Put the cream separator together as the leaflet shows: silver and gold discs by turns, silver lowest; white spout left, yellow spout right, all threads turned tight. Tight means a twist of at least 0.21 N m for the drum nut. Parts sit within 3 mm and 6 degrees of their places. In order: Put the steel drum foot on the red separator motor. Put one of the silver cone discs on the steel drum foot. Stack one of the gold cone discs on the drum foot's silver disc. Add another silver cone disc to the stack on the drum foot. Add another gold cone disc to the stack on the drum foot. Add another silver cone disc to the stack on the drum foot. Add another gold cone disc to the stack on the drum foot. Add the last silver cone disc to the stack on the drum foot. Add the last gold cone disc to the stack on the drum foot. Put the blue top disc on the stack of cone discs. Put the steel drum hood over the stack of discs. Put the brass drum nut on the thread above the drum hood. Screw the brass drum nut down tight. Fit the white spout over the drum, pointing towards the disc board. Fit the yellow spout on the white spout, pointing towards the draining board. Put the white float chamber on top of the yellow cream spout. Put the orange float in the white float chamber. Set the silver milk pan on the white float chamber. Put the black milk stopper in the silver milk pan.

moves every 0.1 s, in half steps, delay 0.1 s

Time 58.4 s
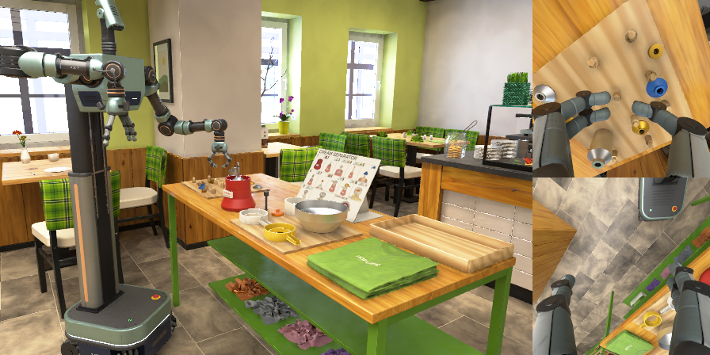C512 R369542609499600500528500596126t500425646i512574647m488574647e290478599 L432607812499600499400499506026t500522630i512479631m488479631e357546837

L462538599500488500500
L462540599500488500500
L460540600501490498500
L460542600501490498500
L461544595500488500500
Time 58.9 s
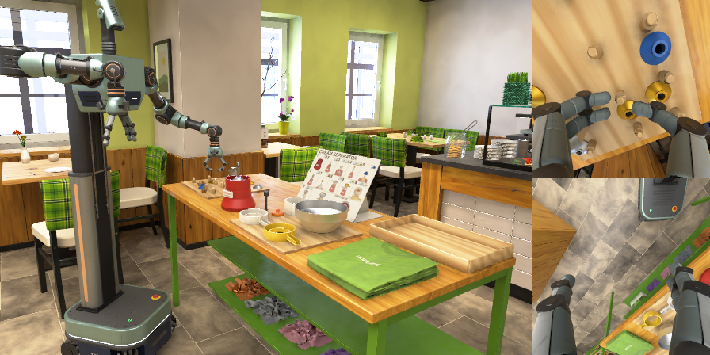C512 R369542609499600500528500596126t500425646i512574647m488574647e290478599 L421619840500600500400500495026t500522630i512479631m488479631e350532854

L470556575500488500500
L481566550501490498500
L489558523
L494540508500498500500
L500516498
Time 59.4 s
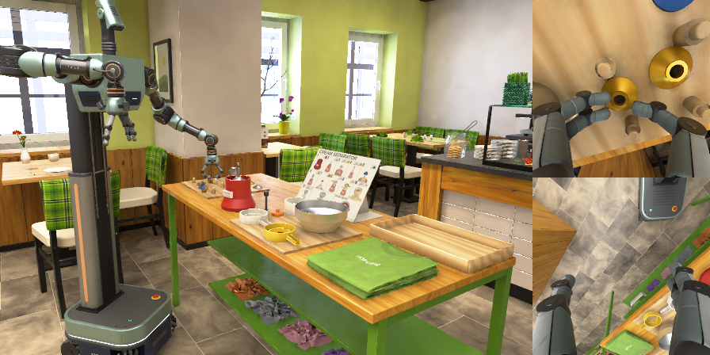C512 R369542609499600500528500596126t500425646i512574647m488574647e290478599 L418632849500600500401500489026t500522630i512479631m488479631e348535851

hold
L498498500
hold
hold
hold
Lt500496500i500505500m500504500
